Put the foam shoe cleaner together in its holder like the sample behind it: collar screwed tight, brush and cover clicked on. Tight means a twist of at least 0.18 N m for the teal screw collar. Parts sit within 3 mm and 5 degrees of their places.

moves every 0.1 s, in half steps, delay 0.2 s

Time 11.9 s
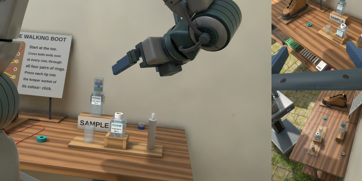C511 R503519413449543574581494559110e463441362

hold
B502500505
B509500517
B517501534
B526501551
R499500504 B532502564
B537502571
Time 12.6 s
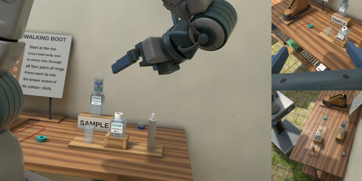C511 R501519421445543571577494564110e464441366

B538503576
B538503573
B535502568
B530502556
B522501543
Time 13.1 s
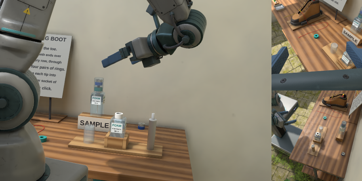C511 R488519453428543555559494581110e466441390

B514501528
hold
R503500497
hold
hold
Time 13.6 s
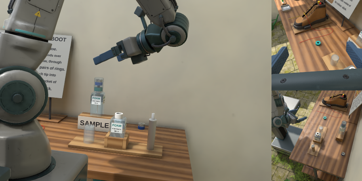C511 R481519466423543547549494587110e465441403

hold
hold
R510506504499506499500
R520516511496514496490
R538532521492526492500
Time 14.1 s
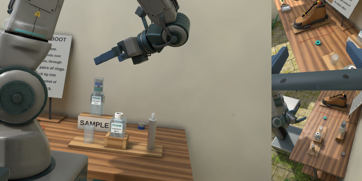C511 R482519466424544548551494586110e465441403

R557546531487538487490
R575558538484548484500
R583564541482554484490
R586568541477556486500
R586568541476558487491
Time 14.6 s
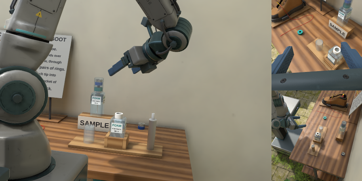C511 R494529473444555562572496569081e467441404

R588568540476558490500
R585566537476558493492
R574566537477554494500
R558560535479546496500
R535546527483534497500
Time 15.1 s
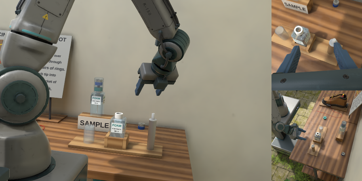C511 R517548484484573567597500523063e473444410

R518528518490522499500
R506514508496512499500
R501504504499504499503
hold
R500500500500500500495
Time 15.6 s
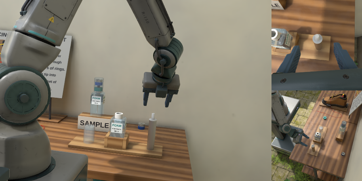C511 R522555488496578562600500506063e475446414

hold
hold
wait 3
R499506507500500500496
R499516516500500500485
R499530527
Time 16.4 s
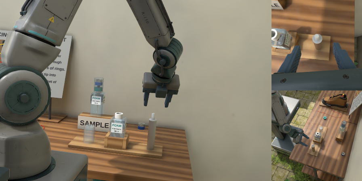C511 R522555488497578562600500506061e475446415

R497542534500500500489
R497546537
R497544537500500500496
R500534528
R499524518
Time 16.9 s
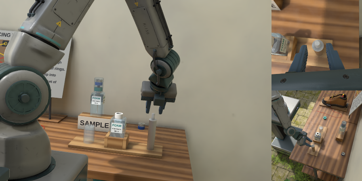C511 R522564495496578562600500506031e481450420

R499514510
R499508507
hold
hold
hold
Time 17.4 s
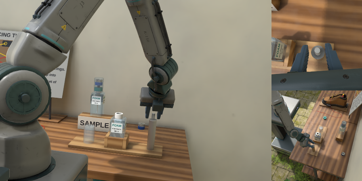C511 R521569499496578562600500506031e485454424

hold
hold
R500500500500500500469
hold
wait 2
R500500500
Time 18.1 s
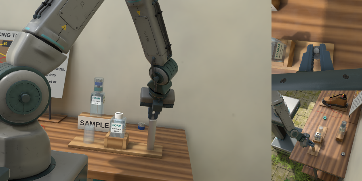C511 R521569499496578562600500505011e485454424

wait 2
R500488500
R500470500
R500440500
R500414500
R500396500
R496390501500498500500
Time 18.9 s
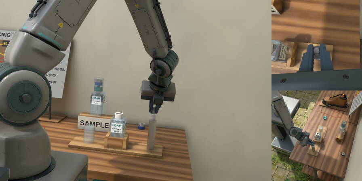C511 R522560499497578562600500505011e481451423

R480394503500492500500
R456408507500486500500
R425444513500482500500
R400482518500480500500
R391506521499480501500
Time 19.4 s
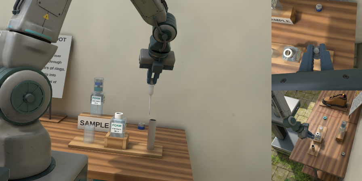C511 R516535500493578562599500512011e466443414

R400508518500484500500
R428504510500488500500
R455502506500492500500
R479502504
hold
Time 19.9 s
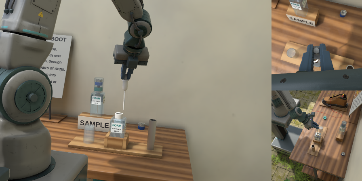C511 R493535504485578560597499525011e458441411

hold
hold
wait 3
R497510494
R494524492
R496548490
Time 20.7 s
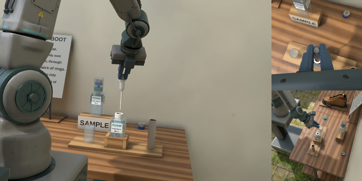C511 R491536504484578560597500526011e457441411

R497566494
R500578497
R499580499e547520535
R500566497
R501550499
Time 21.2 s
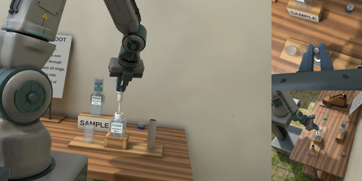C511 R490548503484578560596500526011e462443415

R500538500
R499534501
R500530500
R499526499
R500518500
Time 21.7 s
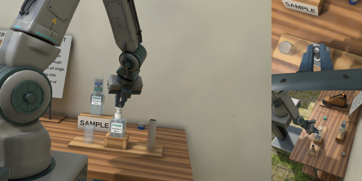C511 R490561503484578560597500526011e470447421

R500512500
hold
hold
hold
hold
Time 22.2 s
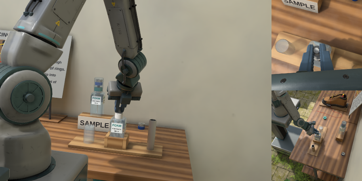C511 R490566503484578560597500526011e473448424

R500500500500500500526
hold
hold
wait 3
R503488494
R503472489
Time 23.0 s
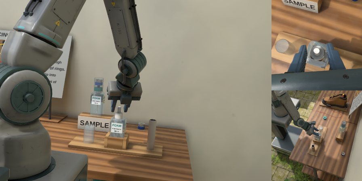C511 R490566503484578560597500526037e473448424

R506444477
R496430470500494500503
R459450476492472497500
R418486489483448494503
R395522503477430489500
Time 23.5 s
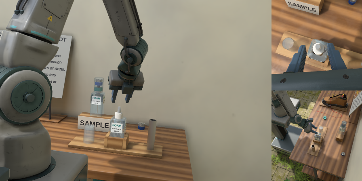C511 R490554498482578560596499529040e467444417

R391540507477420486504
R391548507479416482500
R393548508482416479504
R394546510486418477500
R397544510489418475503
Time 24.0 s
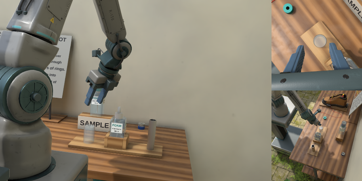C511 R462563499465591522553500585051e462446427

R400546513493418473500
R400544515499416473504
R401544517501416473500
R404544517507418473503
R412548517510424476500
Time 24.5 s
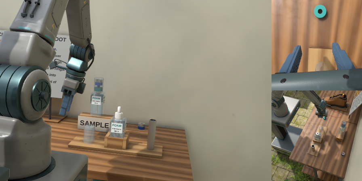C511 R436574502482598497483500598058e451453443

R426550514510432479500
R455544511508448486500
R479534507507468490500e482518521
R497518503504486496500e497508511
R500508500501496499504
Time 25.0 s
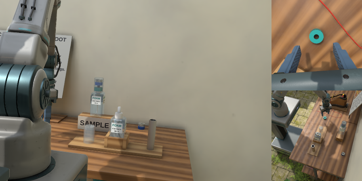C511 R420585505499600499437500578061e439458451

hold
R501500499500500500497
hold
R500498500
R500498500500500500507
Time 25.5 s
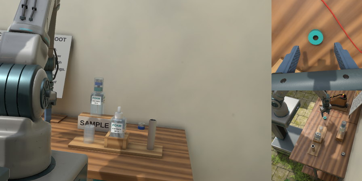C511 R420586505500600500434500575065e438459453

R497500500
R500500500500500500514
R500500500
R500500500500500500486
R500500500
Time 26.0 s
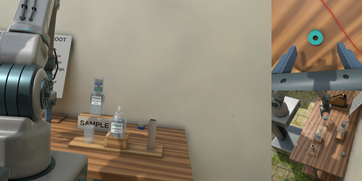C511 R420586506500600500434500575076e438459453

hold
hold
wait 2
R499512496500500500503
R499526493500500500493
R499550490
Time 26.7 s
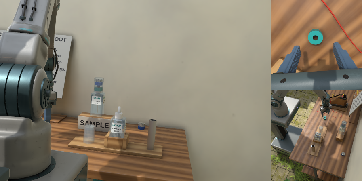C511 R420586506500600500434500575062e438459453

R499562493
R500558497
R500540500
R501524499501500501500
R501512499501500501503
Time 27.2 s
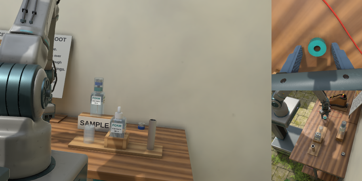C511 R420599504500600499434501575055e436465459

hold
R500502500500500500495
hold
hold
hold
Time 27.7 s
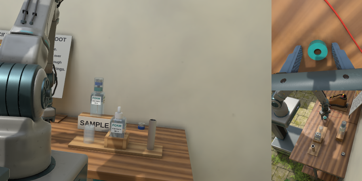C511 R420601504500600500434500575053e436467461

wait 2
R500498500500500500460
R500498500500500500460
R500500500500500500460
R500500500500500500490
R500500500500500500490
R500500500500500500490
